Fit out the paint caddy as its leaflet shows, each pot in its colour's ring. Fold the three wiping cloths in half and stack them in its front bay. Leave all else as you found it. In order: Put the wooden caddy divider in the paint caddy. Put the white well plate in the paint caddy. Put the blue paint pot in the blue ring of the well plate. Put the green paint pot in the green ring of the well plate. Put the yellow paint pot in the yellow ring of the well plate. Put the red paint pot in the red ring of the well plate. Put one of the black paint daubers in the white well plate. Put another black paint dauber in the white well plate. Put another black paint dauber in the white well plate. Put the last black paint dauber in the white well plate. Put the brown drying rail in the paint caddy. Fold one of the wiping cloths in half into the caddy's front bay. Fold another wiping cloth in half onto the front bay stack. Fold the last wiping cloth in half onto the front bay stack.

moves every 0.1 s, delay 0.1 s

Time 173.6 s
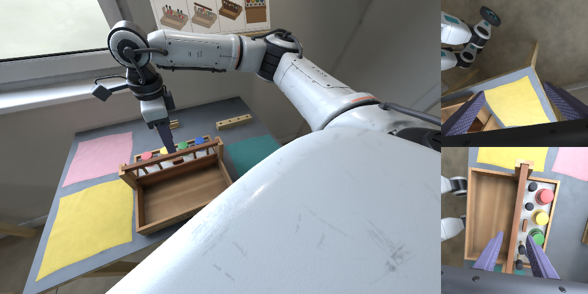C550 R460590327500600500464500593050e532534344 L374605239529592527404529507128e388553157 E458550

L506513537505527507500e487504538
L504510535503527508500e488498538
L502506533502526509500e490494537
L500503531501525510500e492490536
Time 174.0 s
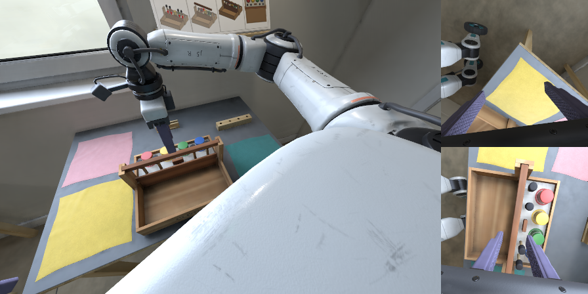C550 R460590327500600500464500593050e532534344 L376610255530593520414518547128e383553174 E458550

L497501527500524511500e493485535
L494498524499523512500e495482532
L492495520499521512500e497483528
L491494517498518511500e499484524
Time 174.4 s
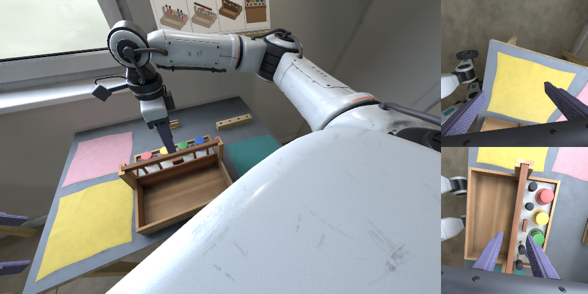C550 R460590327500600500464500593050e532534344 L375610267520598509435506576128e381546189 E458550

L490493514498516510500e499482524
L489491512498514509500e500481520
L489491509498511508500e501485515
L491493507498509507500e501488513
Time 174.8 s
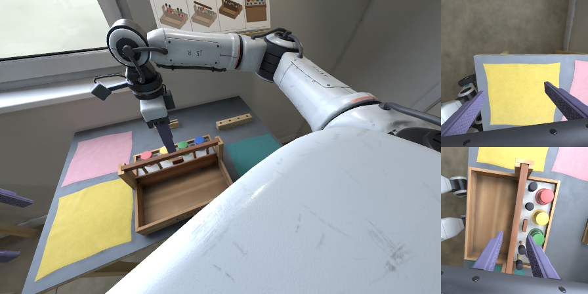C550 R460589327500600500464500593050e532533344 L370606273507600503455501589128e381538198 E458550

L493495504498507505500e501492509
L495496503499504503500e501496505
Le500498503
L500500500500500501500
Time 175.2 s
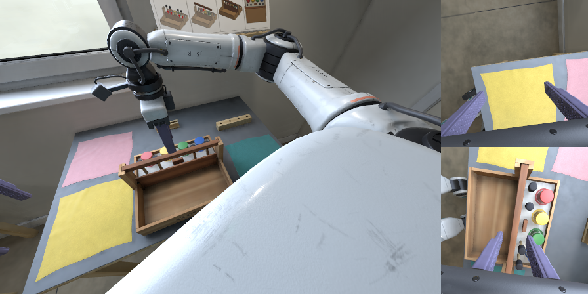C550 R460590327500600500464501593050e532534344 L367605275500600500463500593128e381536201 E458550

hold
hold
hold
E510502
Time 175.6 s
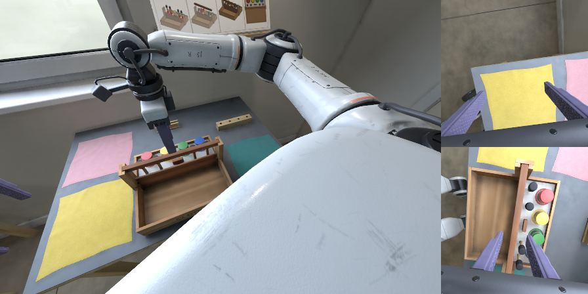C550 R460590327500600500464501593050e533534344 L367605275500600500463500593128e381536201 E458550

E535506
E567513
E596519
E613523
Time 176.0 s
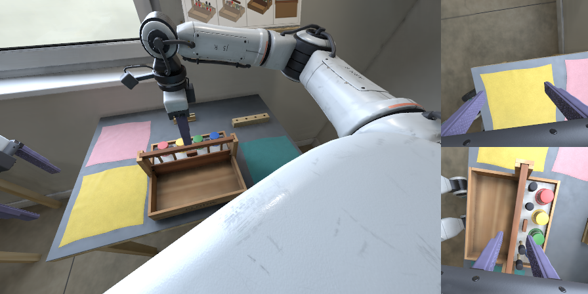C553 R484589334500600500487501599050e558533333 L381604305500600500486500599128e377535230 E472553

E611522
E591518
E558512
hold
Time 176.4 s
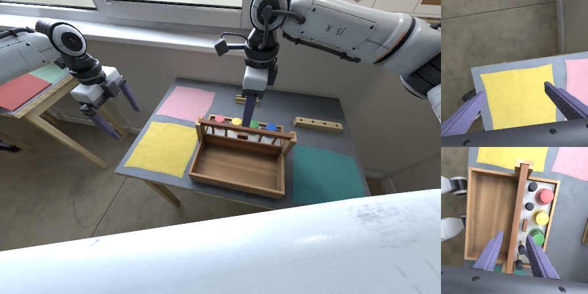C558 R527588333500600499528501596050e595532301 L422603348500600500527500596128e388534281 E496558

hold
hold
hold
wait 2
R492500501500500500497 L500504501500500500460
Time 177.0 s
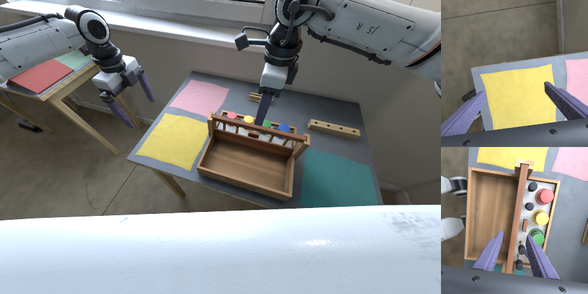C558 R531587332500600499532501595050e597531298 L426603351500600500531500595128e389533286 E498558

R484500501 L500507501500500500460
R477500502 L500509501500500500460
R470500502 L501509501
R463500503 L501511502500500500460
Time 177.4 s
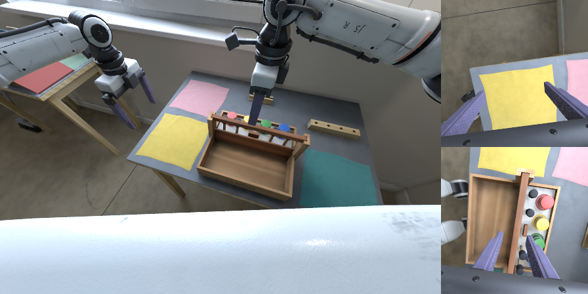C558 R523587332500600499532501595047e588531302 L426606352500600500531500595107e390535286 E498558

R458500504 L500514502500500500460
R455500504 L500516502500500500469
R455501503 L501516502
R455501503501499500500 L501516502
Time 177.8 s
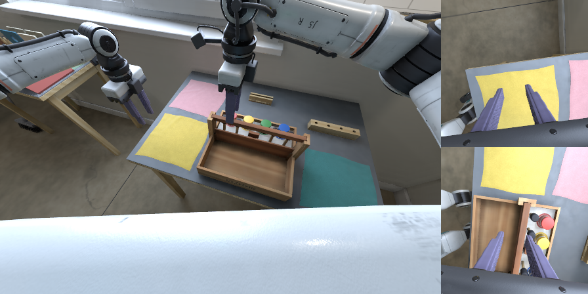C558 R504587334500600499532501595047e570530307 L427612353500600500531500595046e391538287 E498558

R455500504 L501516502
R455500504 L500516502
R456502504 L500517502
R460511504 L501515501
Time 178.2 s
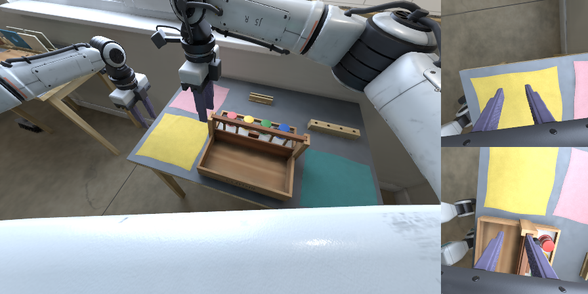C558 R484588335501600499531501595047e550529307 L427619354500600500531500595046e393542288 E498558

R467521505 L500513500
R481533505 L500511501e501502500
R493542504 L500511500e502501502
R500545504 L501510500
